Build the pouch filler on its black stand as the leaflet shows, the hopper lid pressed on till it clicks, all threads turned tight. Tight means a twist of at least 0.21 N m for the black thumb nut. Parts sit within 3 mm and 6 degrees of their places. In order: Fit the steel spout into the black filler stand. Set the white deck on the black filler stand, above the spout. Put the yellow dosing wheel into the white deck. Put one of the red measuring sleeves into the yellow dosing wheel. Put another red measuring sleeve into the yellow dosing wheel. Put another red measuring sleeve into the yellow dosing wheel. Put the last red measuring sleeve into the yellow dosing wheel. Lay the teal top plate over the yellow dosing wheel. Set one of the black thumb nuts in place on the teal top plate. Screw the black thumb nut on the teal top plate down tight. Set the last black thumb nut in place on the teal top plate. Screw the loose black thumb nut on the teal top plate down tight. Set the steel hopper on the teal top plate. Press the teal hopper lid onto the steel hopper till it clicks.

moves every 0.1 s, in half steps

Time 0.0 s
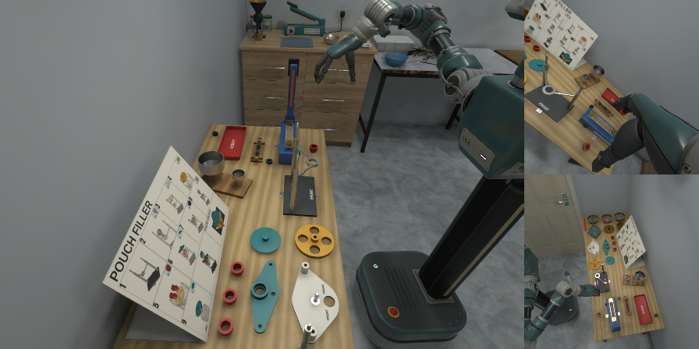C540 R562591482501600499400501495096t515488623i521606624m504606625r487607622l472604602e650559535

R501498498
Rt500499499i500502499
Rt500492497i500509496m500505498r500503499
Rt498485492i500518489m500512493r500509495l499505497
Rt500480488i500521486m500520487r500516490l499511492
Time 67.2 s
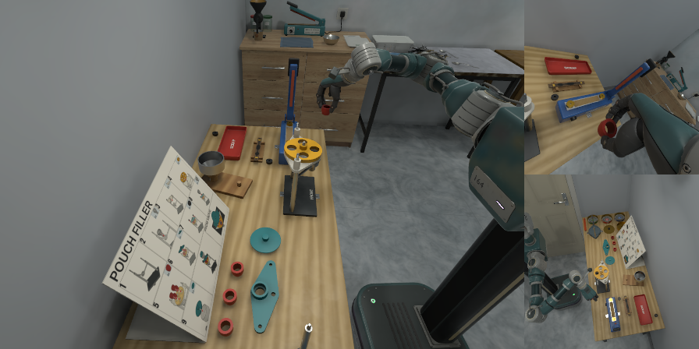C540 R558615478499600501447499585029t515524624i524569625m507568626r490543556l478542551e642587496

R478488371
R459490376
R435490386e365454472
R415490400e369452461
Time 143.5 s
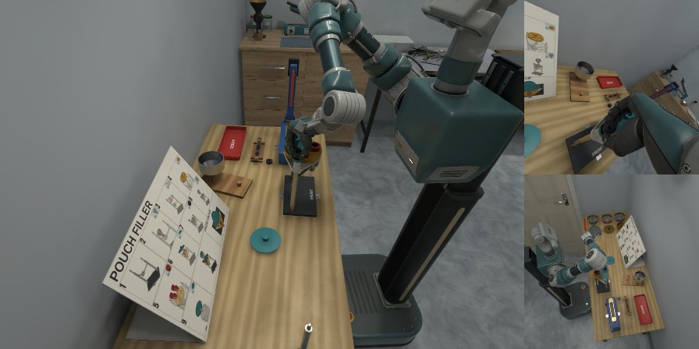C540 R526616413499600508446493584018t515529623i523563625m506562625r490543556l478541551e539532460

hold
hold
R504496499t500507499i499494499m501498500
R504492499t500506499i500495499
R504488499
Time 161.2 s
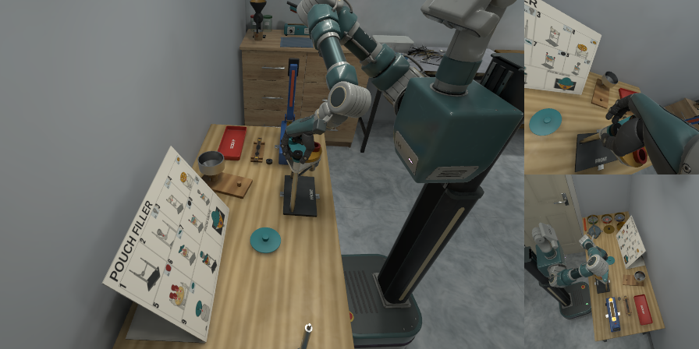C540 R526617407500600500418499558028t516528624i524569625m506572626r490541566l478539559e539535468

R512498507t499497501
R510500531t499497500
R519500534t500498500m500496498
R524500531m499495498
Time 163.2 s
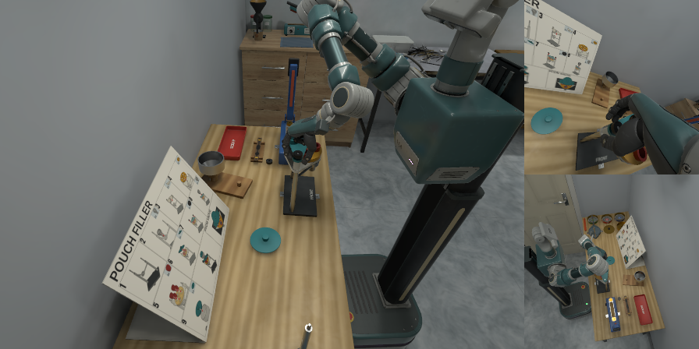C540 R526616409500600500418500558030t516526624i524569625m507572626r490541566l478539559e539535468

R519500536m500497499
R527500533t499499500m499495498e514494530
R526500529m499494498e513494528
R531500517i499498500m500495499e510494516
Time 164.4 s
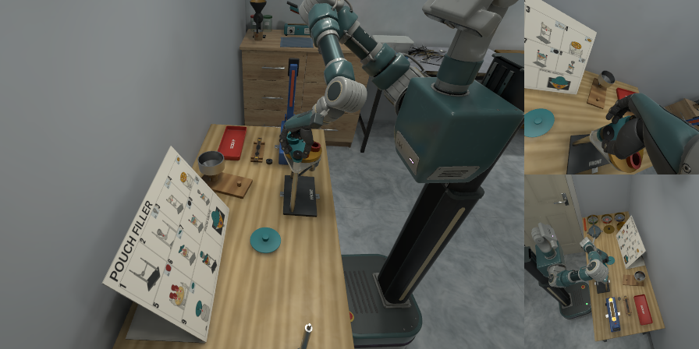C540 R524616414500600500418500558035t512520625i523569625m506569625r490541566l478539559e541536475

R474500486t507506500
R505500470t505508499
R541500451t502508499
R539498468t499502500
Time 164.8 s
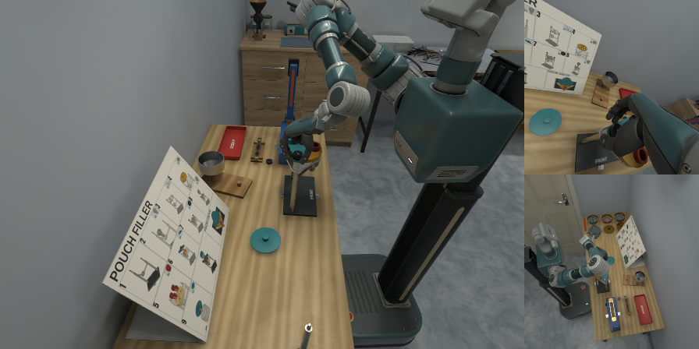C540 R526617407500600500418500558029t518527624i523569625m506572626r490541566l478539559e539536468

R516498504t498498500e506494509
R510500531e512496532
R519500536t498498500m499496499e512496532
R525500533
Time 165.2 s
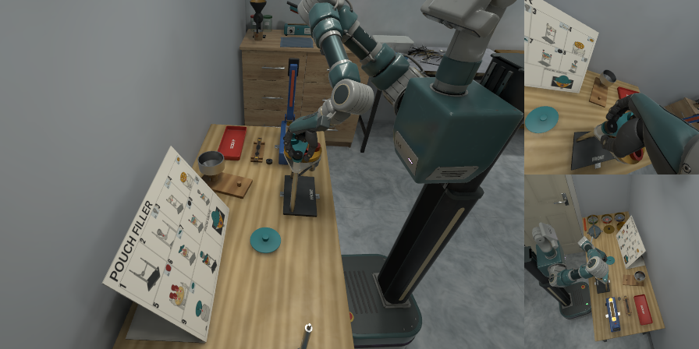C540 R528617413500600500418500558032t515524624i524570625m506573626r490541566l478539559e540535471

R526500529m499493498
R531500517
R527500510i499495499m501500500
R489500515i499493499
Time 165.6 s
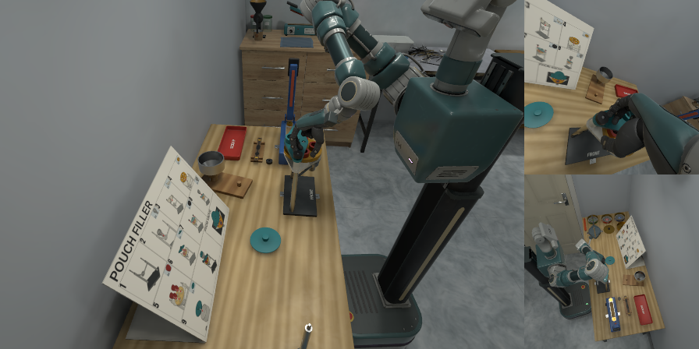C540 R532617417499600500418499558032t515524624i524574626m506568625r490541566l478539559e542534475

R450500523i499492499m500502501
R455500509
R484500485i501500500
R496498466i501502500
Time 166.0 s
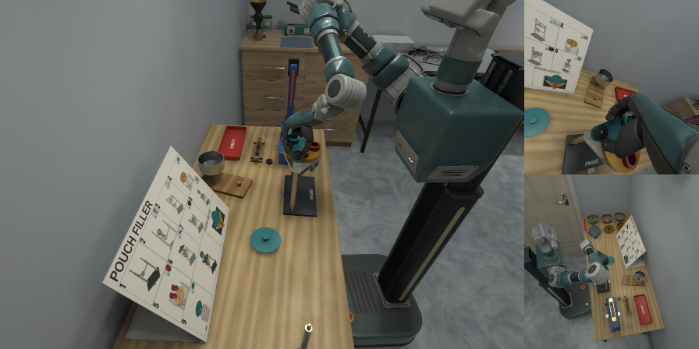C540 R525617418500600500418500558031t510523624i524568625m506569626r490541566l478539559e542536478

R487498464t505502500
R475498475t508503500
R473500484t510506500
R507500469t506508500e494492468
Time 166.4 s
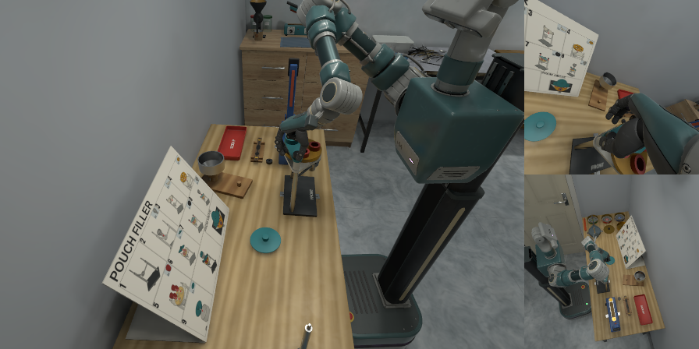C540 R521617413500600500419500558031t517523624i524569625m506569626r490541566l478539559e540537474

R541500451t502506499e494482442
R539498468t498501500
R514498505t497498500
R510500531m500495498
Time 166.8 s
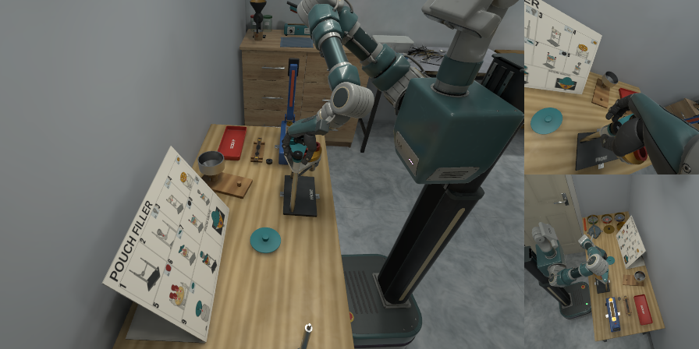C540 R526616409500600500418499558030t516525624i524569625m506573626r490541566l478539559e539535468

R519500534t498498500m500495498
R527500533t499499500
R526498529m499493498
R529500517
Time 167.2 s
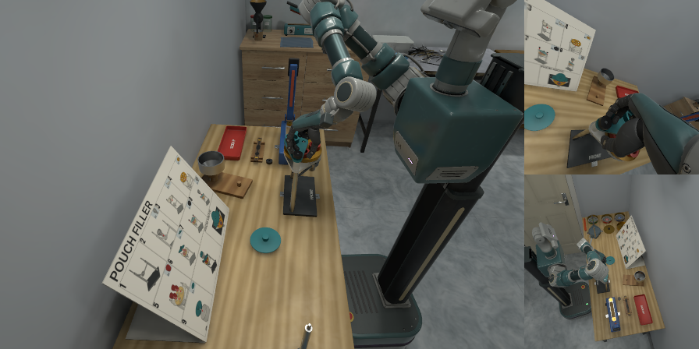C540 R530616416500600500418500558031t515524624i525574626m506568624r490541566l478539559e541535474

R531500509i498495500m500499500
R503500505i498493500m500502501
R472500505i498490499
R465502490
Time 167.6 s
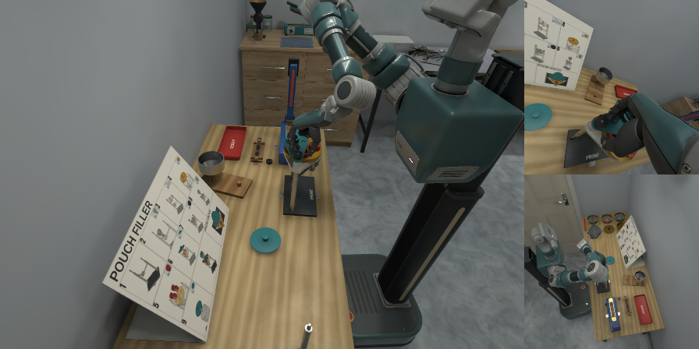C540 R529616417500600500419500558029t515524624i523567625m506569625r490541566l478539559e542535476

R475502475i500497499m500501500
R492502475i501501500
Ri501503500
hold
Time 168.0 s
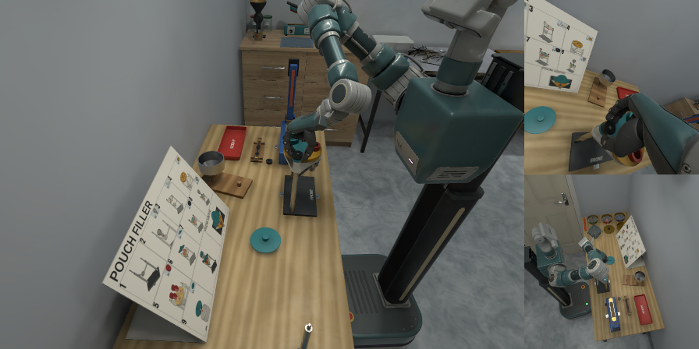C540 R526617414500600500418500558029t515524624i524568625m506569625r490541566l478539559e540536473

hold
hold
hold
Rt500505500i500496500m500495500
hold
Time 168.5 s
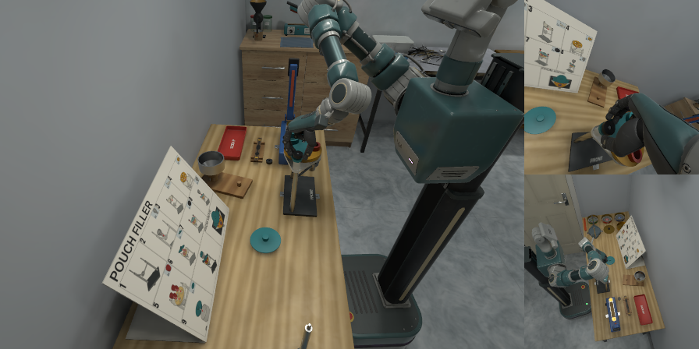C540 R526617414500600500418500558026t515526624i524567625m506567625r490541566l478539559e540536474

Rt500505500i500496500m500495500
Rt500504500i500496500m501500500
Rt500499500i500496500m500501500
Rt500506498i499498499m500496498
R501500498t501519494i499492497m499489496r500500498l501500498
Rt502521493i498491497r500500497
R501498498500506500500t502523492i499490497m500489496l501501497
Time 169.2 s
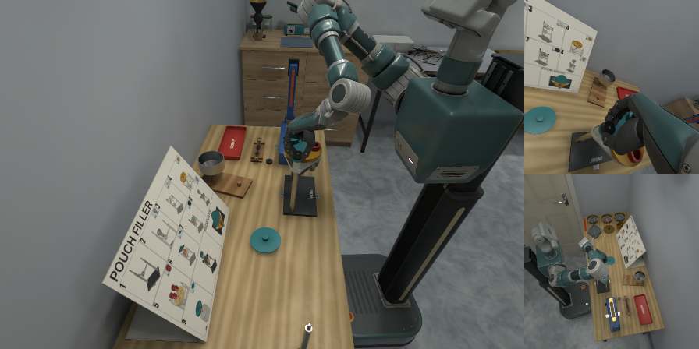C540 R526617414500600500418500558019t515530624i524564625m506565625r490541564l479539558e540536474

R501498498500520500500t502524491i498489496m500488495r500500497e498492484
R501498498500530500500t502524491r500500497l500500498
R501498498500534500500t503525491i498489497m499487495r500500497l500500498
R502498500500534500500t505528489i498488496m499485494r500500497l500500498
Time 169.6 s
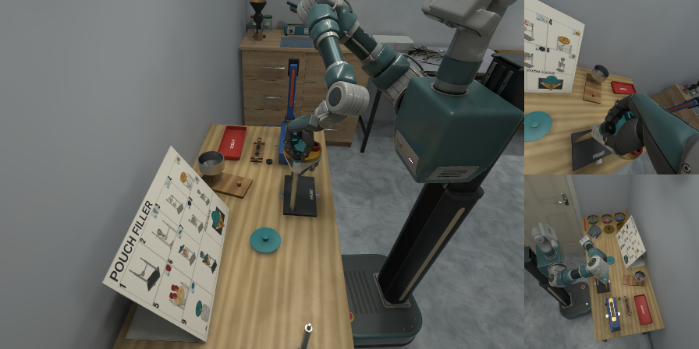C540 R526617414500600500430500572018t513531624i524563624m507565625r490540561l479540555e539535469

R504498499500534500500t507532487i498486496m499483493l500501498
R504500499500534500500t507534485i498485495m499482492r500501497l500501498
R504500499500534500500l500501498
R502500500500534500500t508534485i497485494m499481492
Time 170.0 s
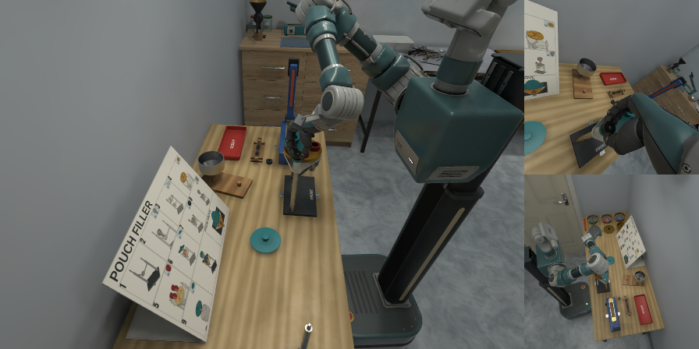C540 R526617414500600500449500586017t512531624i525562625m506565625r490541557l478541552e538535465

R502500500500534500500r499501499l500501499
R502500500500536500500e498498484
R502500500500534500500
R504500499500534500500t511534484r500501499
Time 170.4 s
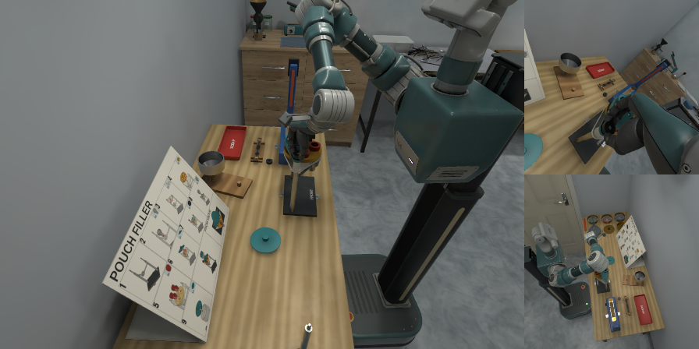C540 R526617414500600500472500596017t511531624i525562625m507565625r490542557l478542551e537535462

R504500499500534500500
R504500499500530500500
R504500499500522500500
R504500499500514500500
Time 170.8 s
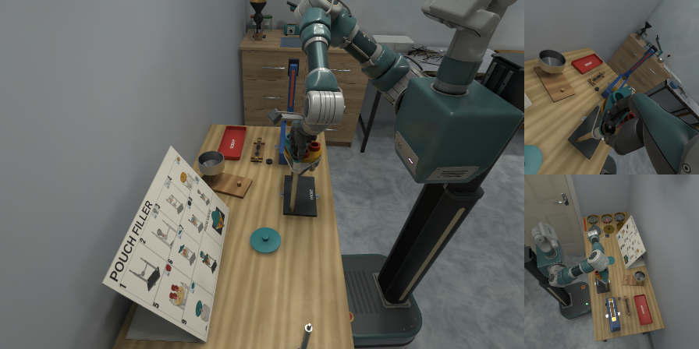C540 R526617413500600500492500600017t511532624i525562625m507565625r490543556l478542551e537536460

R504500499500512500500t513534484
R504500499500512500500
R504500499500512498500
R502500500500512498500t514534484i495484494
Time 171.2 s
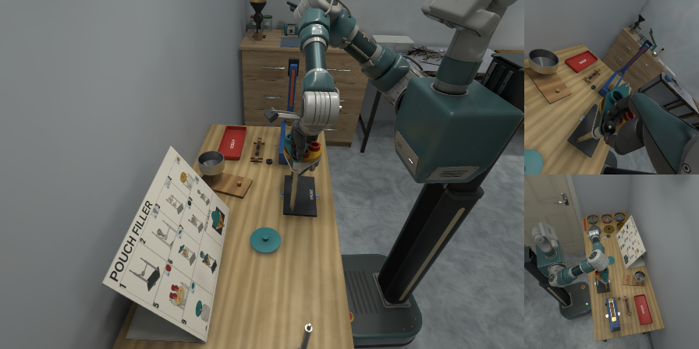C540 R526617413499600500499500600017t512532624i526562625m507565625r490543556l478542551e536536460

R502500500500512500500
R504500499500512500500
R504500499500512500500
R502500500498512500500
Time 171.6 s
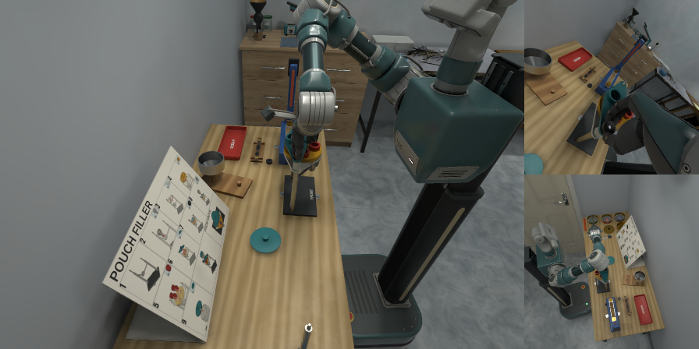C540 R526617414500600500507500600017t514531624i524563625m507565625r490543556l478542551e536537460

R502500500500512500500
R502500500500518500500
R504500499500526500500
R504500499500528500500e500500498
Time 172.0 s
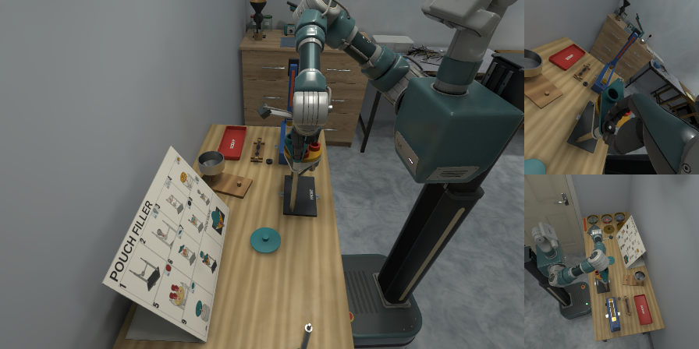C540 R526617414500600500517500599017t514531624i524563625m507565625r490543556l478542551e536537460

R504500499500522500500
R504500499500492500500
R504500499500486500500t514534483
hold
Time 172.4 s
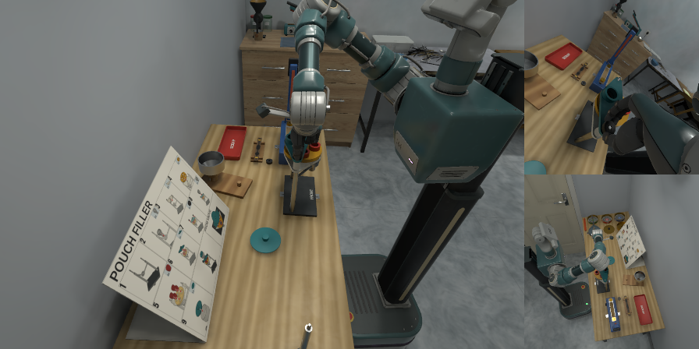C540 R526617414500600500520500598017t515531624i524563625m507565625r490543556l478542551e536537459

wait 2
Rt508522492i498490496m499489495
Rt501504499i500498499m500498499
Rt500499500i500501500m500501500
Rt500499500i499502500m501501500
Rt501499500i499502500m500502500
